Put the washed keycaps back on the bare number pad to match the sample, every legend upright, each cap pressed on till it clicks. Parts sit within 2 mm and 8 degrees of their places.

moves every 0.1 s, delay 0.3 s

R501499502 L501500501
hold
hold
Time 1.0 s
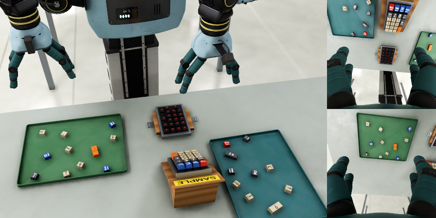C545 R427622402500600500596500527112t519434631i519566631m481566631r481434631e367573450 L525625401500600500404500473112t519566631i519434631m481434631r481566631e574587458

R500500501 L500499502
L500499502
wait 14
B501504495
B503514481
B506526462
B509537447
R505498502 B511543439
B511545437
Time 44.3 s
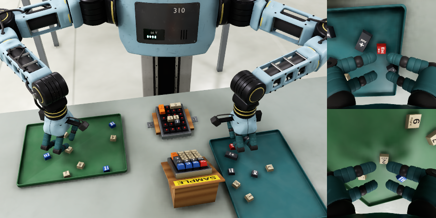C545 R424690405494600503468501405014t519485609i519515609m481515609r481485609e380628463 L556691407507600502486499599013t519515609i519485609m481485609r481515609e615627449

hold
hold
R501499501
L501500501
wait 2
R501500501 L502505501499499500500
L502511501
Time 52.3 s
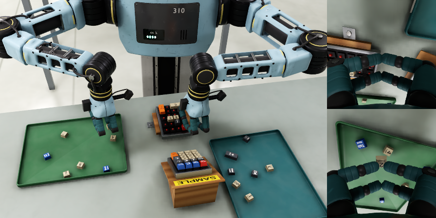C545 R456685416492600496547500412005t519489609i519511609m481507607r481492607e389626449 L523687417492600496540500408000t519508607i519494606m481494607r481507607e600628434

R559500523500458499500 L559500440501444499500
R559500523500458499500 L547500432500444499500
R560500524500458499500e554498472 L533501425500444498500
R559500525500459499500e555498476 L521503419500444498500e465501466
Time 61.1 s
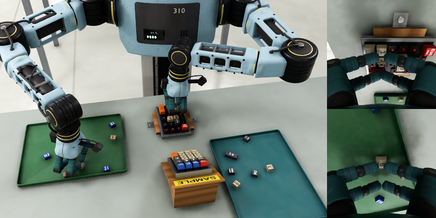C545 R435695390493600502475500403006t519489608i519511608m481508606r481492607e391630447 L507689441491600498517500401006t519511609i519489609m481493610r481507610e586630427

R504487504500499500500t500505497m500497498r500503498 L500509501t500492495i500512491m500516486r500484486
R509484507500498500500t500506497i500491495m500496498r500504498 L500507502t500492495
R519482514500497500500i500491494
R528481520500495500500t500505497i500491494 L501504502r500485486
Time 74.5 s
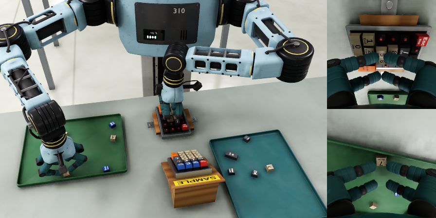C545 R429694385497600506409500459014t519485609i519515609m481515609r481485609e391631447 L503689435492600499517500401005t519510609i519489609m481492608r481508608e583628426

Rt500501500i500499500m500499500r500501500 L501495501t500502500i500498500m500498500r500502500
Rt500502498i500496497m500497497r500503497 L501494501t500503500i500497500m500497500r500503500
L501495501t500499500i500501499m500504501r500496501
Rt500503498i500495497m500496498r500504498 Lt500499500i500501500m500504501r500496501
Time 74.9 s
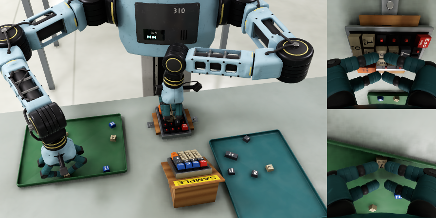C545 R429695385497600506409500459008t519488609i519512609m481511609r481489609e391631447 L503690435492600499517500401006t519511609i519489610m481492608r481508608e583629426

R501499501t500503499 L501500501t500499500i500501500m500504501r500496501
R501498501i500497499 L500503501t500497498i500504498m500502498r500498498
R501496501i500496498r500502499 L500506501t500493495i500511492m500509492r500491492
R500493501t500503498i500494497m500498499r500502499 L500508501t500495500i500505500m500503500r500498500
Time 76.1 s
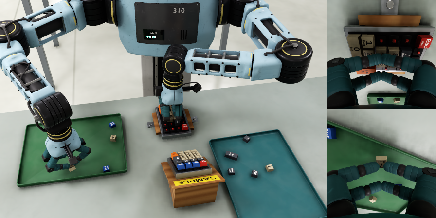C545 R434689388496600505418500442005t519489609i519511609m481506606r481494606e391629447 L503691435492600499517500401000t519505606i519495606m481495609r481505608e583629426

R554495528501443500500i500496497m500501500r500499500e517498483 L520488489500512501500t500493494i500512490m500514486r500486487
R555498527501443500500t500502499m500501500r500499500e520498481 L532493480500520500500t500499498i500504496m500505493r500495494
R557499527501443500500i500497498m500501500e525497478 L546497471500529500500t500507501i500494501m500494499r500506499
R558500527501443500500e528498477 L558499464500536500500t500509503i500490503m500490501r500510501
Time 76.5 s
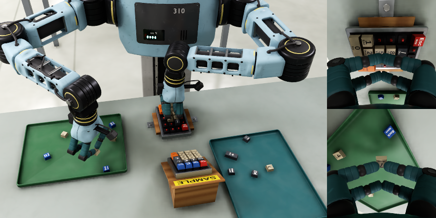C545 R449685396492600502464499407006t519489609i519511609m481507607r481493607e393628444 L504688434492600500513501401000t519505607i519495607m481495609r481505608e584628426

R560500527500443500500i500496498 L566500459499541500500t500508502
R561499528500443500500 L570499457499543499500t500504501
R562499529500443500500m500499500 L572499456499544499500i500497500e539496534
R562499530500443500500i500496497 L573499456499544499500m500499500e532495531
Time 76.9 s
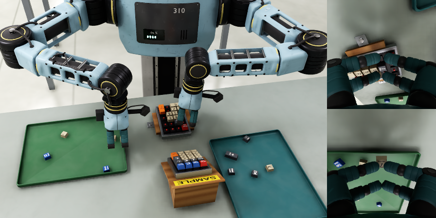C545 R467685405492600498527500404006t519489609i519511609m481508607r481493607e400627438 L519687425491600503482501402007t519512609i519489608m481489608r481511608e597627432

R563500530501443499500 L574500455499545499500
R564500532500443499500 L574501454499545499500
R562501531500446499500 L571504455499543499500
R557502530500450499500i500497498 L566508459499539499500
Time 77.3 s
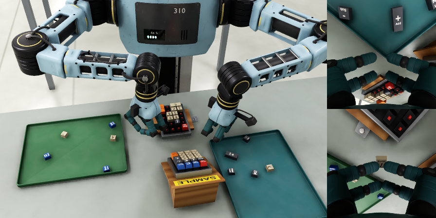C545 R487684414494600493580500439006t519489609i519511609m481508608r481493607e413627430 L542687411493600506437500422014t519515609i519485609m481485609r481515609e611626444

R547503526500459499500m500501500 L555510466499532499500
R534504520500470499500 L540509475499524499500
R520503514500481499500 L525506484499515498500
R509502507
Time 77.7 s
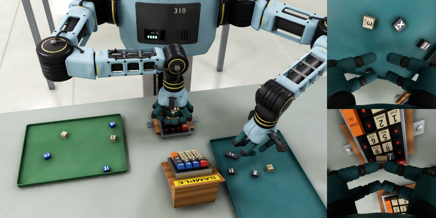C545 R507685423499600491600500495006t519489609i519511609m481508608r481492607e430627425 L565688396496600508409499459014t519515609i519485609m481485609r481515609e616626450

L504501497499503499500
Rm500499500 L500500500
hold
hold
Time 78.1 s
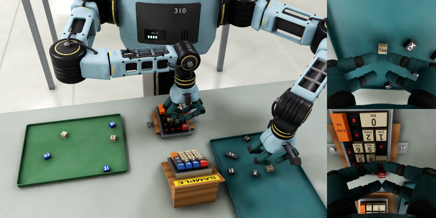C545 R515686427501600491599500517006t519489609i519511609m481508608r481493607e438628424 L574690391498600508403500475014t519515609i519485609m481485609r481515609e616627450

R500499501500500500500 L499499501
hold
L498499501
L498498501
hold
L498499501
Rm500501500
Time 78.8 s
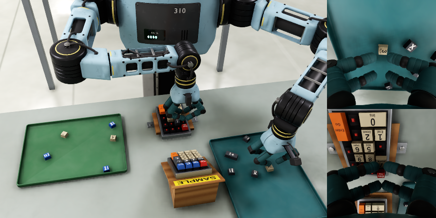C545 R515686427502600492598500517006t519489609i519511609m481508608r481493607e438628423 L574691391498600508403500475014t519515609i519485609m481485609r481515609e616627450

hold
L499499501
R498501501 L499500501
R498505501m500499500e499499500 L499505502499501500500
R497510501500499500500 L498511503499503500500
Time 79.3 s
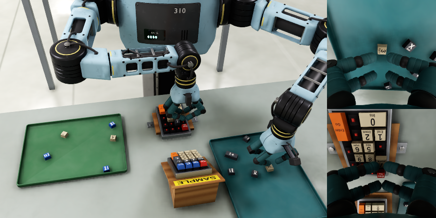C545 R515686427502600492598500517006t519489609i519511609m481509608r481493607e438628423 L573690391498600508403500475014t519515609i519485609m481485609r481515609e616627450

R498512501 L498513504
R498510501 L498512503
R499507501 L498508502
Rt500501499 Lt500495500i500505500m500505500r500495500
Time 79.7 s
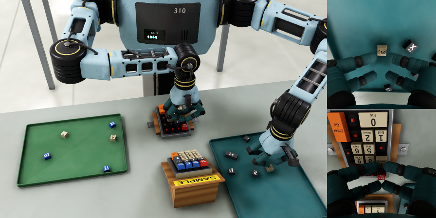C545 R514688427502600491598500518006t519489609i519511609m481508608r481493607e438628423 L573693391498600507403500477014t519515609i519485609m481485609r481515609e616628450

R499499501i500499499 L499502501
R499496501t500499500i500501500m500501500r500499500
R499494500t500497500i500503500m500503500r500497500 Lt500499498i500503497m500503497r500497497
R499494500t500501500i500499500m500496501r500503502
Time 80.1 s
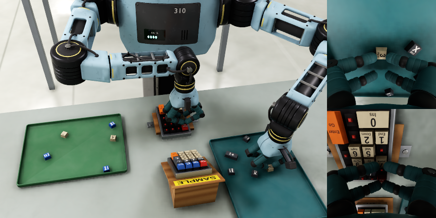C545 R514690427502600492598500518006t519489609i519511609m481508608r481493607e438629424 L573695392498600507402500478009t519512609i519487609m481487609r481513609e616629450

Rt500501500i500499500m500496501 Lt500497498i500505497m500503498r500497498
Rt500501500i500499500 Li500504499
R499501501t500503499i500496498m500497498r500503498 L499499501
R499504501t500508495i500489492m500490492r500510491 L499497501
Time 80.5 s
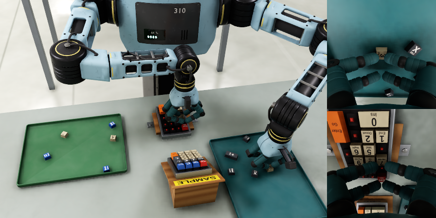C545 R514689427502600492598500518007t519489609i519512609m481508608r481492608e438629424 L573695391498600507402500478006t519511608i519489607m481491607r481509607e616629450

R499507501t500505500i500495500m500497499r500502499 L499495501t500497499i500505498m500502499r500498499
R499509501t500503501i500497502 L499492502t500496498
R499508501t500502499i500497499m500494496r500506496 L495487504500498500500i500506496m500503498r500497498
R499508501t500506495i500490492m500487489r500514489 L490484508500495500500t500495497i500508495m500503498r500497498
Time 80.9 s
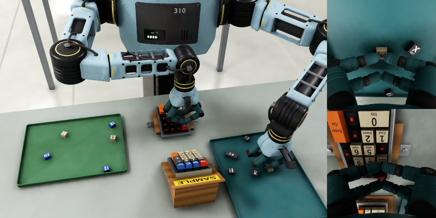C545 R514689427502600492598500518000t519494607i519506606m481506609r481495608e438629424 L573695391498600507402500478006t519511608i519489608m481492607r481507607e616629450

Rt500510492i500484486m500482483r500519483 L479482514500489500500m500504498r500496498
R499504501i500486488 L469481520500483500500m500503498r500497498e499492497
R499497501i500486489r500517484 L459481527500477500500t500496498i500507496m500502499r500498499
R498490501 L452483532501473500500i500506496m500501500r500499500
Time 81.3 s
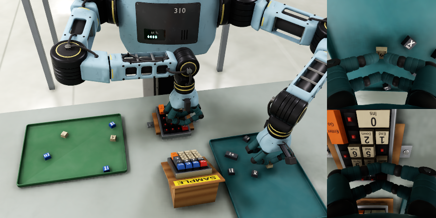C545 R514691427502600492598500518000t519495606i519505606m481505609r481495609e438630424 L571691393498600507403500475006t519511609i519489609m481493606r481506606e617628451

R493486500499498500500 L448488534501471500500t500497498
R483486499499494500500m500483485r500516485 L446492535501470500500t500497499i500505497m500501500r500499500
R466491496500488500500t500504496i500492493m500489490r500511490 L446496535501470500500t500498499m500499500r500501500
R449495494500482500500t500496500i500502499m500500497r500499497 L446498535501470501500i500504497
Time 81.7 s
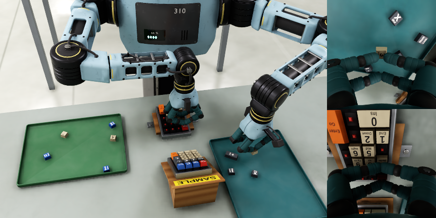C545 R514690427502600492598500518000t519495607i519505607m481505609r481496609e438630424 L558686401497600506413500452005t519510609i519489609m481493607r481506607e616625450

R432498491500475500500t500491502i500509502m500509500r500491500e429495521 L446500535501470501500i500503498m500499500r500501500
R420499490500471501500t500492502i500510502m500509500r500490500e419493532 L447500535501470501500
R413500490501468501500t500494502i500508502m500508501 L447500534501470501500
R410500491501468501500m500504501r500496501 L448500534500470501500
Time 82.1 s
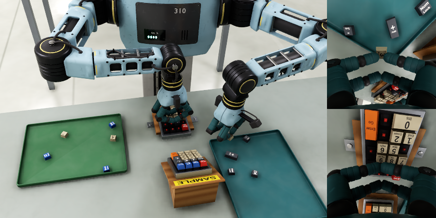C545 R503687425503600492595500532000t519492607i519506607m481506608r481494608e428628425 L541684412495600504433500425005t519511609i519489609m481492607r481507607e612625445

R410500491501467501500 L449499533500470501500e464499473
R409500491500467502500 L449499534500470501500i500504497e460499473
R409500491500467502500 L450500533501470501500e456499474
R410501491500468502500 L452500533501470501500e453501476
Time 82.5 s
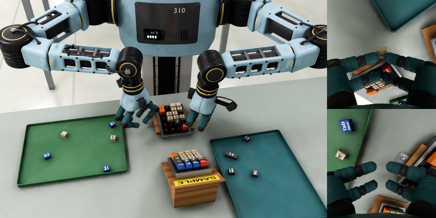C545 R476687422506600494578499563014t519485609i519515609m481515609r481485609e401626437 L524685422493600503462500408006t519510609i519489609m481492607r481508607e604625437

R416505493500470502500 L456502531501472501500e454501480
R424510494500473502500 L461503527500475501500
R441511496500479501500 L470504521500481501500
R459509497500485501500 L480504515500487501500
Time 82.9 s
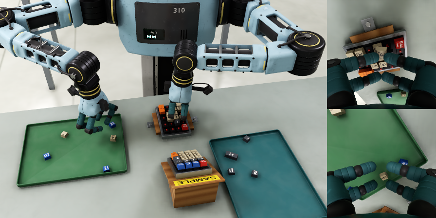C545 R447687418507600496550500586014t519485609i519515609m481515609r481485609e381626461 L508685432493600500495500400005t519511609i519489609m481492607r481508607e590625428

R477505498 L490503508
L496501504500497501500
hold
hold
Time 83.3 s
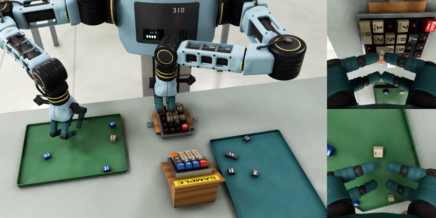C545 R428690416508600498529500596014t519485609i519515609m481515609r481485609e376626476 L498686439493600499515500401005t519511609i519489609m481492607r481508607e577625424

R501500501500500501500
hold
R501499501
R501499501
hold
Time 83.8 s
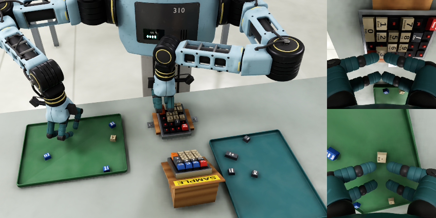C545 R426691416507600498528500596014t519485609i519515609m481515609r481485609e376626477 L497686439492600499517500401005t519511609i519489609m481492607r481508607e576626424

L502500501
L503500501
hold
hold
L502500501
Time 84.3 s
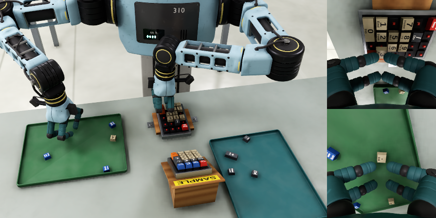C545 R426691416507600498528500596014t519485609i519515609m481515609r481485609e376626477 L497686439492600499517500401005t519511609i519489609m481492607r481508607e576626424

hold
L501500501
hold
R501501501500501500500 L501502501
R501507501500504500500 L501507501
R501511500500506500500 L501510501
R501513500 L500511501
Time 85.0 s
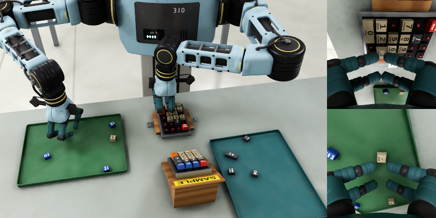C545 R427691416507600498528500596014t519485609i519515609m481515609r481485609e376626477 L498686439492600499517500401005t519511609i519489609m481492607r481508607e576626424

R501510500 L500509501
R501506501
Rt500505500i500495500m500495500r500505500 Lt500499499i500502498
R501501501 L501498501t500499500i500501500
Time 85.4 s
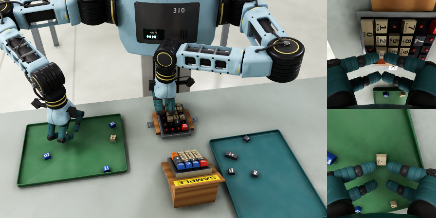C545 R427694416507600498532500595014t519485609i519515609m481515609r481485609e376627476 L497689439492600499517500401005t519511609i519489609m481492607r481508607e576627424

R501501501 L501496501t500502500i500498500m500498500r500502500
Rt500502497i500496497m500496497r500504497 L501494501i500497500
L501495501t500499500i500501500m500503502r500497502
Rt500503498i500495498m500497498r500503498 Lt500499500i500501500
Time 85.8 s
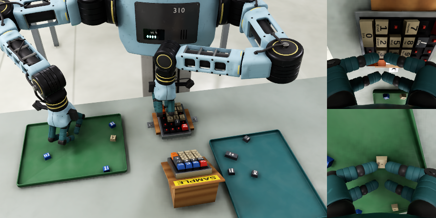C545 R427695416507600498533500594008t519488609i519512609m481512609r481488609e376627476 L497690439492600499517500401006t519511609i519489609m481492607r481508607e576628424

R501500501 Li500500501
R501498501t500503500i500496499 L501502501t500498499i500502499m500501499r500499499
R501497501t500504499i500495498m500498499r500502499 L501505500t500493496i500510494m500508493r500492493
R501494501t500504498i500494496r500503498 L501508501t500495500i500505500m500503499r500498499
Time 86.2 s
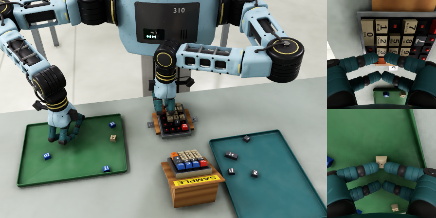C545 R427695416507600498533500594006t519489608i519511608m481508607r481492607e376627476 L497689439492600499517500401006t519511609i519488609m481493609r481507609e576627424

R503491501500502500500t500505497i500493495m500497498r500503498 L501509501t500496501i500504501
R507486502500506500500i500492495m500496498r500504498 L501508501t500500501i500501501m500503499r500497499
R514483504500514500500m500497498r500503498 L501508501t500495496i500508494m500510492r500489492
R525482506500525500500t500504498i500493496m500498499r500502499 Lt500491493i500514489m500516486r500484486
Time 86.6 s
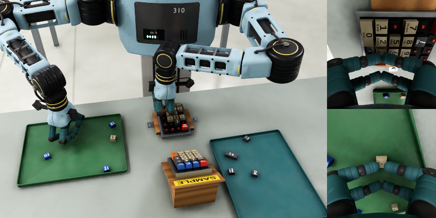C545 R427695416507600498533500594006t519489609i519511609m481507607r481493606e376627476 L497690439492600499517500401000t519506608i519493607m481494609r481506608e576628424

R536482508500536500500t500503498i500494496m500499500r500501500 L501503501t500490493i500515488m500517483r500483483
R545482510500546500500i500495496r500500501 L501495501500499501500t500491495i500514490m500517484r500484484
R551484513500553500500t500503499i500496497m500500501e512495466 L504489500t500492495e502499501
R553489516500557499500t500502499m500501500r500499500e516494460 L511486497500500501500e514492503
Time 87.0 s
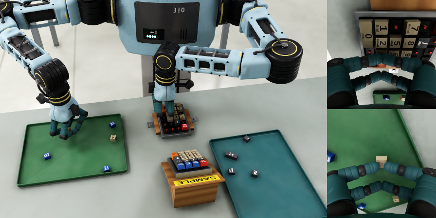C545 R430690417506600497545500589005t519490609i519511609m481506606r481494606e376627475 L497691439493600499517500401000t519505605i519495605m481495609r481505609e576628424

R554494518499558499500i500497498m500501500 L523486492500501501500i500513490m500515486r500485486
R553498519499558499500m500501500r500499500 L541491484500502501500t500498497i500506495m500508492r500493492
R553500521500558499500 L558496475500502501500t500506501i500495500m500496498r500504498
R554500522500559499500 L570499464500503501500t500510502i500490502m500490500r500510500
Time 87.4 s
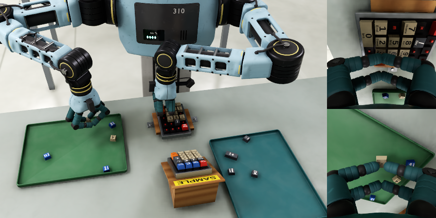C545 R445685420503600494585501553005t519489609i519511609m481507608r481493608e379626465 L498689439492600499517500402000t519505607i519495607m481495609r481504609e577628424

R554499524500559499500e545501448 L574500454500504501500m500491501r500509501
R554499525499559499500e551501450 L569500444500504501500
R553500526499559499500e557501454 L560500435499504501500
R554500528500559500500 L548500425499504500500
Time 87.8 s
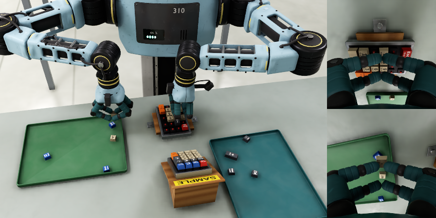C545 R462685426499600492600501490005t519489609i519511609m481508608r481492608e389625449 L514687431490600499515500401003t519510608i519491607m481491608r481508607e595626431

R553501528500557499500 L537502419499504500500
R550502527500553499500 L526507419499503500500
R543503524500545499500 L517510427499503501500e479503481
R532503518500534499500 L510509444
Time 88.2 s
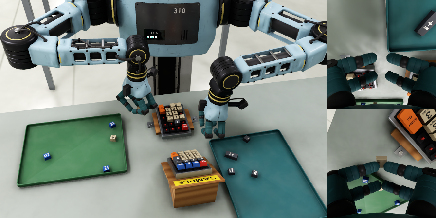C545 R479684435493600493573500431005t519489609i519511609m481508608r481492608e407626433 L534687412488599500510501401013t519515609i519485609m481485609r481515609e610626443

R521503513500522499500 L505507463
R511502507500512499500 L501503480
R504501504
L499500498
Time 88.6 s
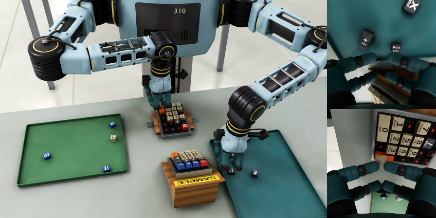C545 R494685442491600498528500404005t519489609i519511609m481508608r481492608e425628426 L542689388487599501507502400014t519515609i519485609m481485609r481515609e605627438

L499500500
hold
hold
hold
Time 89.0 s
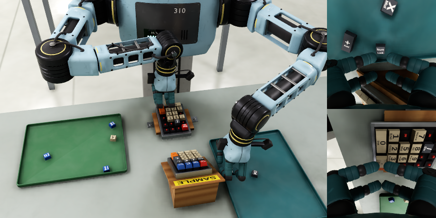C545 R497686444491600499518500402005t519489609i519511609m481508608r481492608e429629425 L542690383487599500506501400014t519515609i519485609m481485609r481515609e603627436

R499500501
R498500501 L498499501
hold
L498499501
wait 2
R500505501 L497505502499500503500
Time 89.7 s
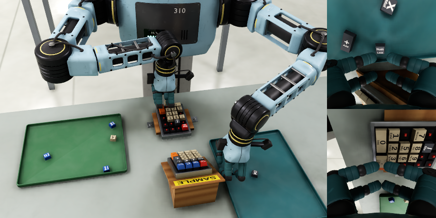C545 R497686444491600499518500402005t519489609i519511609m481508608r481492608e428629425 L542690382487599500507500400014t519515609i519485609m481485609r481515609e603627436

R500510501 L496510503499501505500
R500512502 L496512503
R500510501 L497511502
R499506501 L498508502
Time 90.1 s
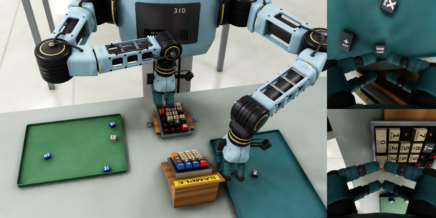C545 R497687444491600499518500402005t519489609i519511609m481508608r481492608e428629425 L541691383486599499506500400014t519515609i519485609m481485609r481515609e603628436

Rt500501499 Lt500495500i500505500m500505500r500495500
R499499501i500499500
R499496501t500499500i500501500m500501500r500499500 L499500501t500497500i500502500m500502500r500498500
R499494501t500497500i500503500m500503500r500497500 Lt500499498i500503497m500502498r500498498
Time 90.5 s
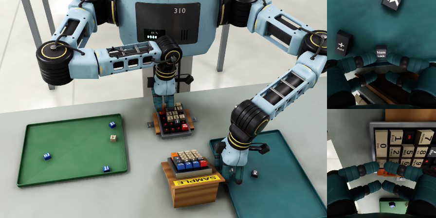C545 R497690444491600499518500402005t519489609i519511609m481508608r481492608e428631425 L541695383483599499506500400013t519515609i519485609m481485609r481515609e603630437

R499494500t500501500i500499500m500496502r500504502
Rt500501500i500499500m500496502r500504502 Lt500497498i500505497m500504498r500496498
Rt500501500i500499500m500496501r500504501 Li500504499m500503499r500497499
R500502501t500503498i500496497m500497497r500503497 L499499501t500498500
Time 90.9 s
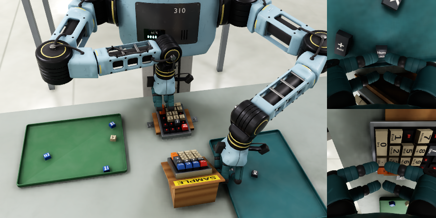C545 R497689444491600498518500402009t519488609i519512609m481509608r481491608e428630425 L540695383483599499506500400008t519512608i519488608m481489608r481511608e603630437

R500504501t500508495i500489492m500490491r500510491 L499498501t500497499
R500507501t500505500i500496500m500498499r500502499 L499495501i500504498m500502499r500498499
R499509501t500503502i500498503 L499492502t500496498i500505497
R499509501t500499501i500501502m500498499r500502499 L500487507500503501500t500496498i500507497m500503499r500497499
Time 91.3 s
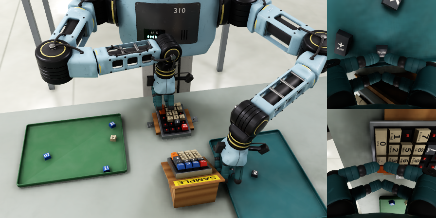C545 R497689444491600499518500402002t519491608i519509608m481506609r481494609e428630425 L540695383483599499506500400006t519511608i519489608m481492607r481508607e603630437

R499507501t500505497i500492495m500490493r500510493 L500484515500508500500t500495497i500507495m500503498r500497498
Rt500508493i500486489m500484486r500516486 L501482530500516500500i500508495m500504498r500496498
R499504501t500510493i500485488m500482484r500518484 L501482544500524500500t500494497i500509494
R499497500r500517484 L500482556500532500500t500495497m500503498r500497498
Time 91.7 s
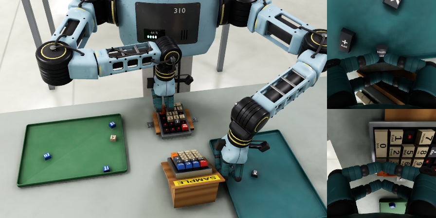C545 R497690444492600499518500402000t519494608i519507607m481506609r481494609e428631425 L540692384483598499504500400006t519511609i519489609m481493606r481507606e604629437

R498489500t500509494 L497483564501539500500t500496498i500507495m500502499r500498499
R493486497500498501500 L492487566501542500500i500507496m500501500r500499500
R484486494500495500500m500484484 L486493564501543500500t500497498i500506496e506496506
R466492487500489500500t500504496i500491493m500489489r500511489 L477497558501544500500i500505497m500500499r500500499
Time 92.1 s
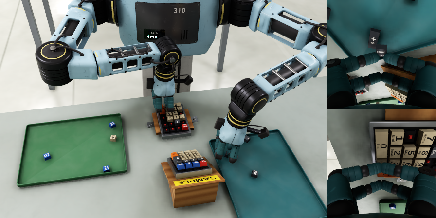C545 R497691444492600499518500402000t519495607i519505606m481505609r481495609e428631425 L540687398483599503478499403005t519511609i519489609m481494606r481506606e609627442

R449496479500483500500t500496500i500501499m500500496r500499496 L469499552501544499500t500498499m500499500r500501500
R432499471500477500500t500491502i500509502m500509500r500491500e425491536 L460499544501544499500i500504497
R421500467500474500500t500491502i500510503m500510501r500490501e420491550 L454500538501543500500
R421505467500474500500e426493557 L452502531501540500500
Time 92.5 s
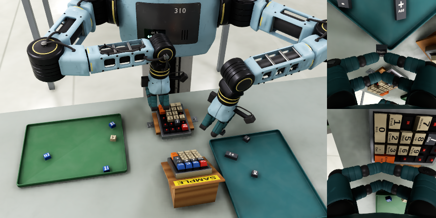C545 R491687441492600498525500403000t519495607i519505607m481505609r481495609e422629426 L536684418486599510435499424006t519511609i519489609m481493607r481507607e612626445

R428509471500476500500i500504501m500504501r500496501 L455503525501536500500i500505497m500501500r500499500
R445510478500481500500 L464504518501527500500
R461509485500486501500 L475504512501519501500
R479505491 L487503507500510501500
